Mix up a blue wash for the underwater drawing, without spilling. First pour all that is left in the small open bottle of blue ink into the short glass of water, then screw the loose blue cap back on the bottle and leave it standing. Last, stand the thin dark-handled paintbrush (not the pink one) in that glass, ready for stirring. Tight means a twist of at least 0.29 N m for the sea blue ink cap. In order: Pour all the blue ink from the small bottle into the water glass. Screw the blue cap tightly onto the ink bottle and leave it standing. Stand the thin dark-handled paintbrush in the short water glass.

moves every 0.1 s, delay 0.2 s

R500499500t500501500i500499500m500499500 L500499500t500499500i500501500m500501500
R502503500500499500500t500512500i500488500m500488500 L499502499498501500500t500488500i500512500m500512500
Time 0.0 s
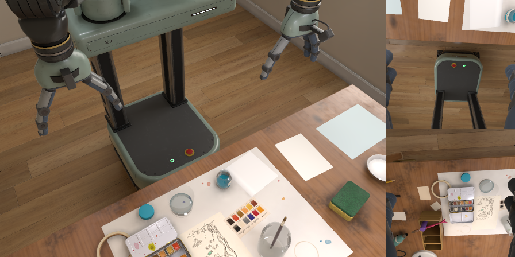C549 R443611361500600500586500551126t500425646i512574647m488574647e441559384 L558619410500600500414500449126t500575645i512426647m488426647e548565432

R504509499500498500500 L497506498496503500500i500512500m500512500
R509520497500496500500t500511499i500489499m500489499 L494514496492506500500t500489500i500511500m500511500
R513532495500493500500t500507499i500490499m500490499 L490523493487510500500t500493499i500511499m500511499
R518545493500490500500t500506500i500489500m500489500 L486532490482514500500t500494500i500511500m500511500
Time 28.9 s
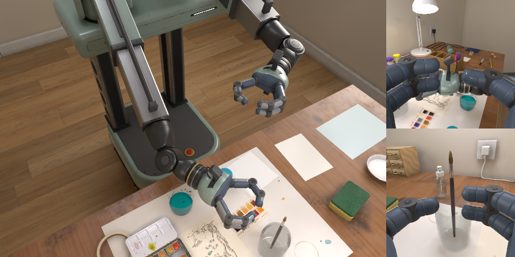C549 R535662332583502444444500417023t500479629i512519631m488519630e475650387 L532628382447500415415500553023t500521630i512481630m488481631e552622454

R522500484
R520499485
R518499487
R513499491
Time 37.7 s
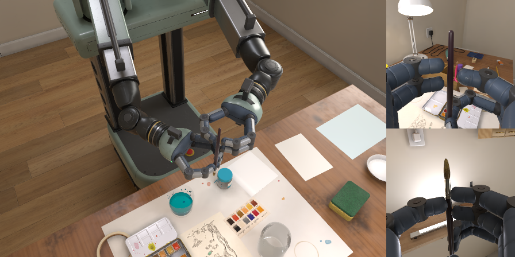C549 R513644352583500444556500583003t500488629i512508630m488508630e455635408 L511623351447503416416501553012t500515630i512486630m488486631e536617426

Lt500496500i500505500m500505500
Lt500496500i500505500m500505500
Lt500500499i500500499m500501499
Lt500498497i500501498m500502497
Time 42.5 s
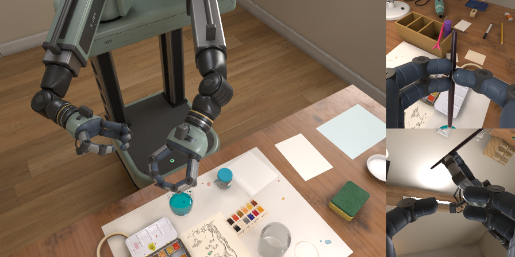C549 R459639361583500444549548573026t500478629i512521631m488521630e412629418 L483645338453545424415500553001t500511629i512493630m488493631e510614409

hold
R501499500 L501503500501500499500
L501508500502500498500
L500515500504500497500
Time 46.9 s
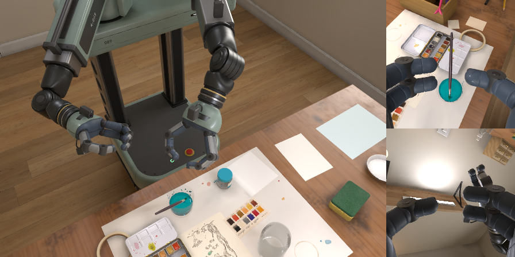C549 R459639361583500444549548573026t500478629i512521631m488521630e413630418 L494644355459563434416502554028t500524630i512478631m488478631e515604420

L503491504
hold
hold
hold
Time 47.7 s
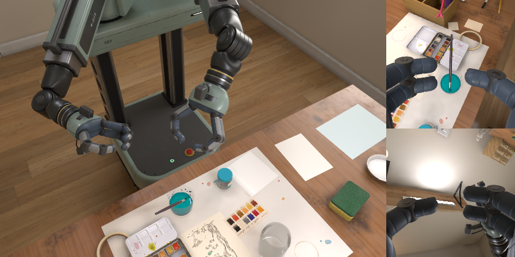C549 R459639361583500444549548573026t500478629i512521631m488521630e413629418 L496637359459563434416502555028t500524630i512478631m488478631e518598424

hold
hold
hold
hold
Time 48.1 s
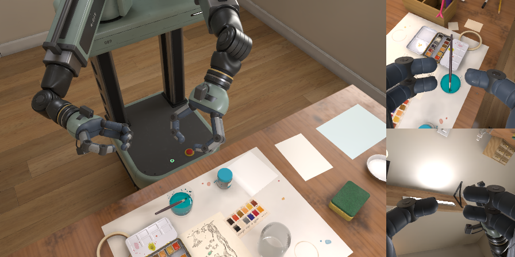C549 R459639361583500444549548573026t500478629i512521631m488521630e413629418 L496637359459563434416502555028t500524630i512478631m488478631e518598424

hold
hold
hold
hold
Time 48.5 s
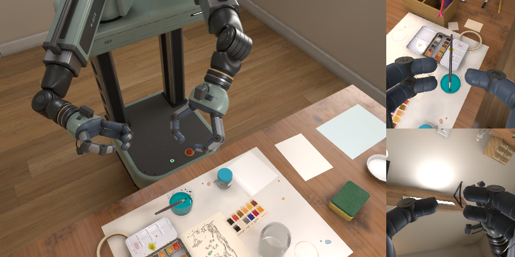C549 R459639361583500444549548573026t500478629i512521631m488521630e413629418 L496637359459563434416502555028t500524630i512478631m488478631e518598424

hold
hold
hold
hold
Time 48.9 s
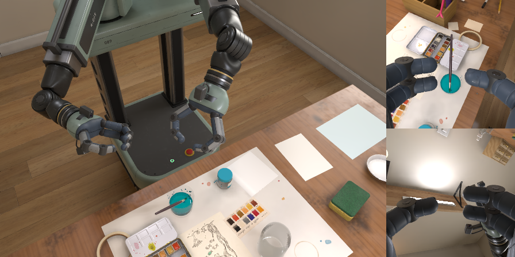C549 R459639361583500444549548573026t500478629i512521631m488521630e413629418 L496637359459563434416502555028t500524630i512478631m488478631e518598424

done
